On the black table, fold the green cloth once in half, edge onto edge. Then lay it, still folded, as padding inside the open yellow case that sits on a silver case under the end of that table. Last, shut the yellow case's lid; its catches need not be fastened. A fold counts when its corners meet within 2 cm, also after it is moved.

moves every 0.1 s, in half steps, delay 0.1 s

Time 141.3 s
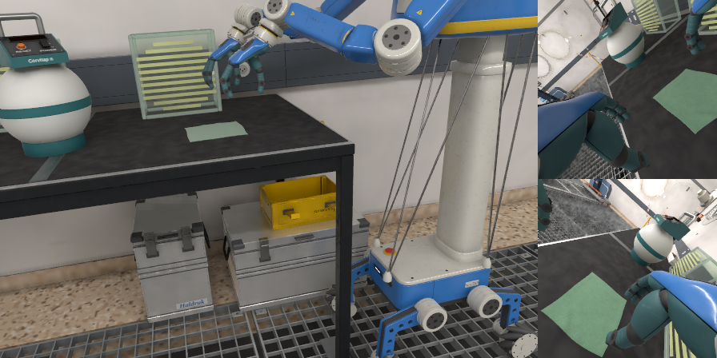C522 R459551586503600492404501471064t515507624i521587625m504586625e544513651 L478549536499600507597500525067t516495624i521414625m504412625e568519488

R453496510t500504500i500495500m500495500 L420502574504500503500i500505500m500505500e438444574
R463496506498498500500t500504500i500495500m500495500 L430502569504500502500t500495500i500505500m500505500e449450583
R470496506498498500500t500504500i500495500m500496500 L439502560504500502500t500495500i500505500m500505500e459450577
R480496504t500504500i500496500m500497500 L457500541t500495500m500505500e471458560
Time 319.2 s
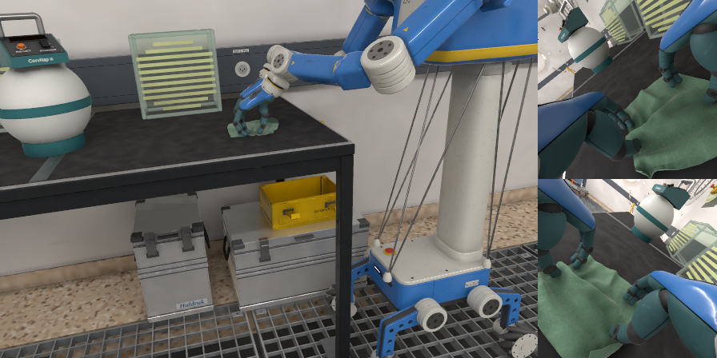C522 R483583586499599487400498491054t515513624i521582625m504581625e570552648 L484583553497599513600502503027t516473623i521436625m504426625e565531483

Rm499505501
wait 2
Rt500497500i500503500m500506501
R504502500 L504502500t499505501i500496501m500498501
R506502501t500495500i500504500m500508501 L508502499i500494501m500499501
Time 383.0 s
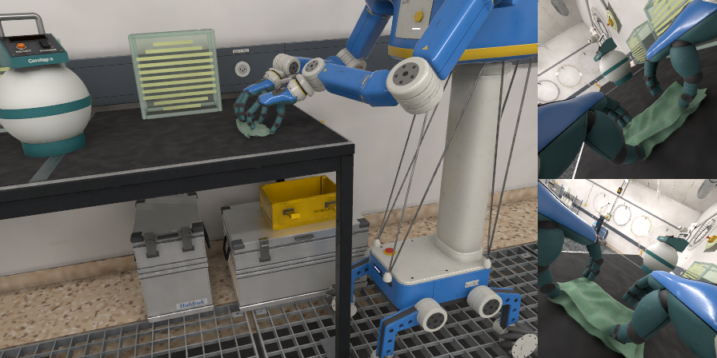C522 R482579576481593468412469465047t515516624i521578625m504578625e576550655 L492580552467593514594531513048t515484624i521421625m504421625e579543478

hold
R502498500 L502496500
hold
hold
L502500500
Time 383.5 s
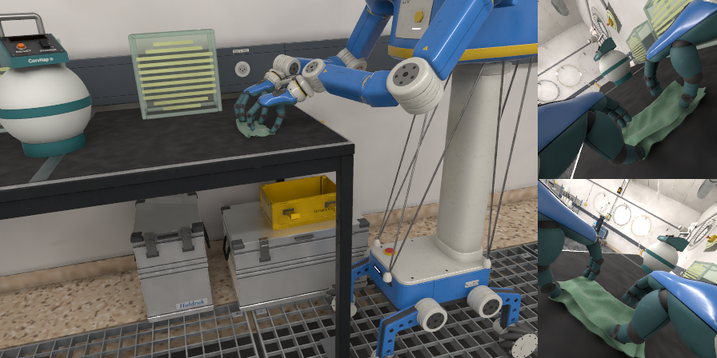C522 R483580576481593468412469465047t515516624i521578625m504578625e576550655 L492580552467593514594531513048t515484624i521421625m504421625e579543478

R502496498 L502502500
L500504500
L500506498500500498500
L502504498
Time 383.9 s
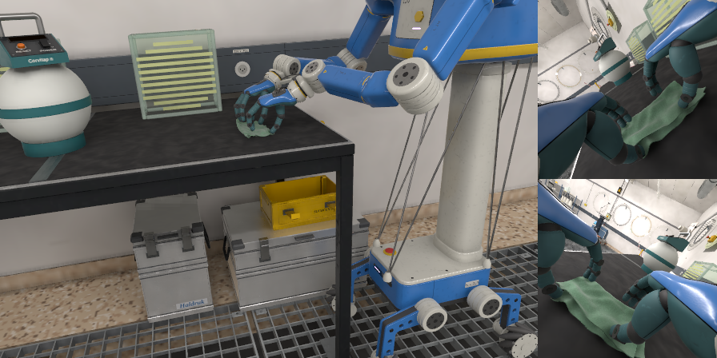C522 R483579576480593468412469465047t515516624i521578625m504578625e576550655 L492581552467593515594531513047t515483624i521421625m504421625e579543479

Lt500502500
hold
Lt500503501
hold
Lt499504501
hold
R500500500
Lt499505500
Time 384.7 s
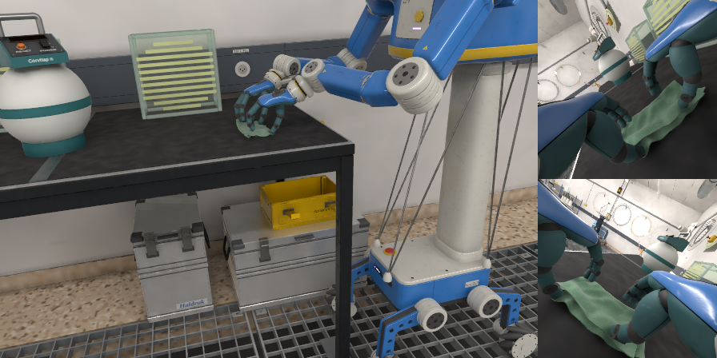C522 R483579576480593468412469465047t515516624i521578625m504578625e576550654 L492581552468594514594531513047t515483625i521421625m504421625e579543479

R502502498
hold
R502502498 Lt499505500
hold
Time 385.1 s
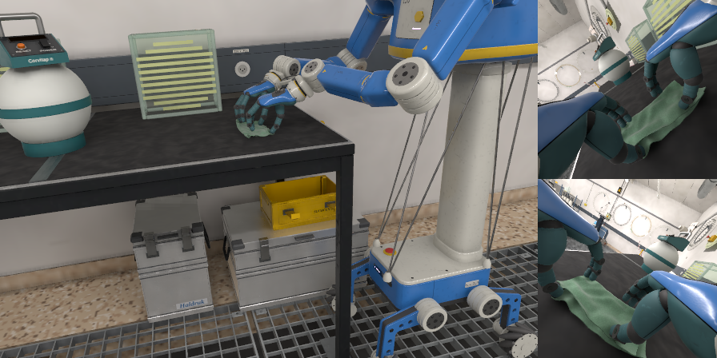C522 R483580576480593468412469465047t515516624i521578625m504578625e576550654 L492581552468594514594531513047t515484624i521421625m504421625e579543479

Lt499505500
hold
Rt500499500
Lt499505500
hold
R500498500
R498498502
R498500504
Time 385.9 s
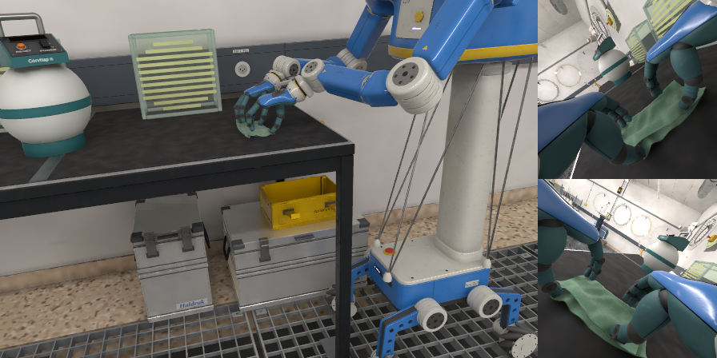C522 R482580576481593468412469465047t515516624i521578625m504578625e576550654 L492581552468594514594531513048t515485624i521421625m504421625e579543479

R499500506
R499500506t500499501 Lt499505501
R499500506
R498500504
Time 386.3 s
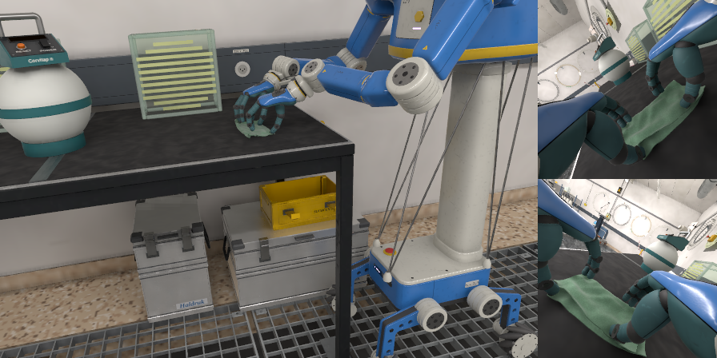C522 R482580577480593468412469465047t516516625i521578625m504578625e576550655 L492581552468594515594531513048t515485625i521421625m504421625e579543479

R498502504t498498500
R499502506
R499502506 Lt498505500
hold
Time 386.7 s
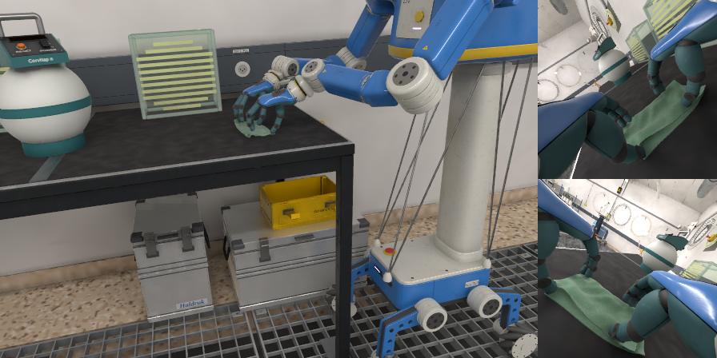C522 R481580579481593468412469465047t517516625i521578625m504578625e576549656 L492581552468593515594531513048t515485625i521421625m504421625e579543479

Rt497497500
Rt496497500
Rt496497499
hold
R500500504t496497499
R498500504t496497500
R498502504
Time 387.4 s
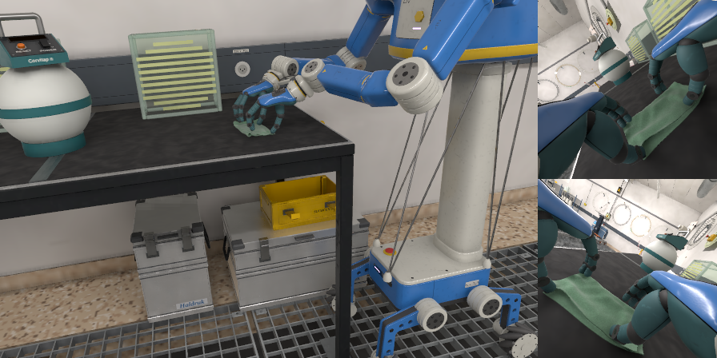C522 R481580579481593468412469465048t515515624i521578625m504578625e576549657 L492581552468594515594531513048t515485625i521421625m504421625e579543479

R498502504 Lt498505499
R499502506
R499502506
R499502506
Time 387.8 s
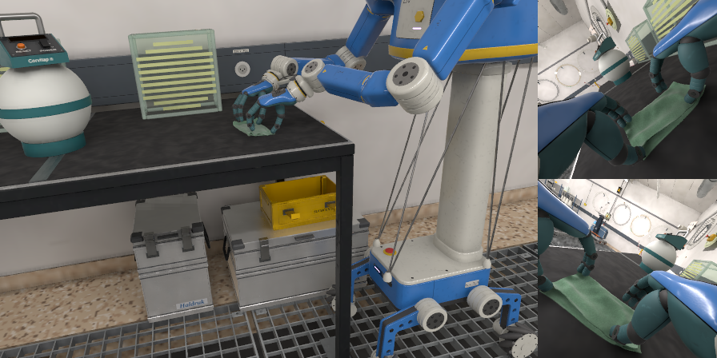C522 R481580580481593468412469465048t515515624i521578625m504578625e575548657 L492581552468593515594531513049t515485624i521421625m504421625e579543479

R499502506
R499502506
R499502506 Lt498504501
L502504498500500500500
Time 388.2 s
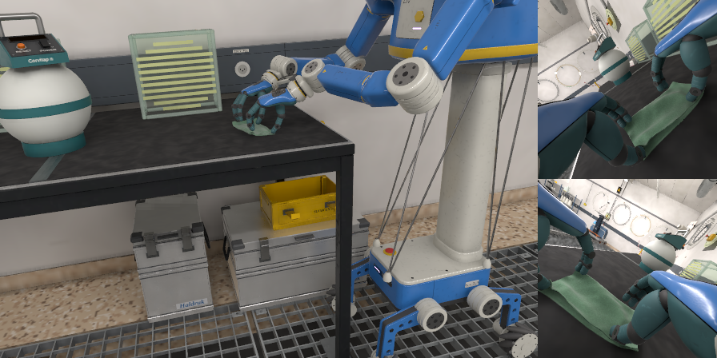C522 R480580581481593468412469465048t515515624i521578625m504578625e575548658 L492581552468593515594531513049t515485624i521421625m504421625e579543479

Rt497498501
Lt498503500
Lt498503500
L502498500
L506492497
L509484495
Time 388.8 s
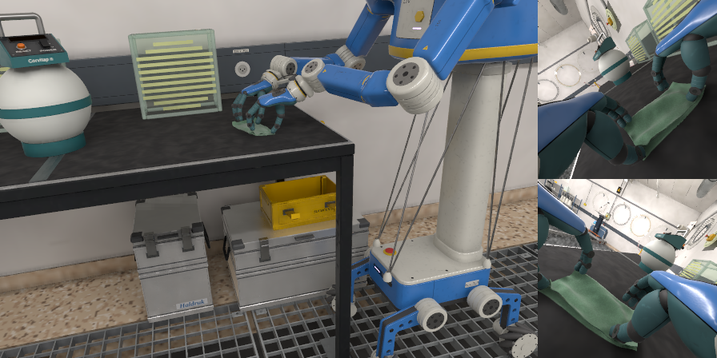C522 R480580582481593468412469465048t515516625i521578625m504578625e575548658 L492580552468594515594530513050t514486624i521421625m504421625e579543479

L505470493t501500500
Rt498497499 L497458492500500498500t502493500i500503501m500502500
L481460492501500490500t502487499i500507500m500504500
L469470492504500479500t501497500i500502500m500501500
